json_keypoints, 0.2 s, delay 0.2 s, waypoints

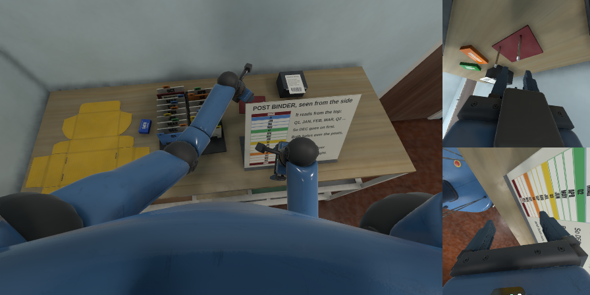R 331 -197 163, 21 2 -98, 97 -16 20, 94. L 664 -117 121, 40 -41 -82, 72 70 0, 35. Base. Head 0 66. Camera 90 0 845, 41 0 -91, 0 -100 0
{"right": {"points": [306.2, -199.0, 280.6, 276.1, -187.9, 151.7, 386.2, -206.4, 174.8]}, "left": {"points": [616.6, -67.3, 219.7, 684.1, -97.4, 121.2, 644.6, -135.7, 121.3]}, "base": [0.0, 0.0, 0.000], "head": [0.000, 1.151]}

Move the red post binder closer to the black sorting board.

{"right": {"points": [306.3, -199.1, 280.5, 276.1, -187.9, 151.6, 386.2, -206.5, 174.7]}, "left": {"points": [617.1, -67.1, 179.1, 684.6, -97.3, 80.7, 644.9, -135.3, 80.4]}, "base": [0.4, 0.2, 0.000], "head": [-0.001, 1.148]}
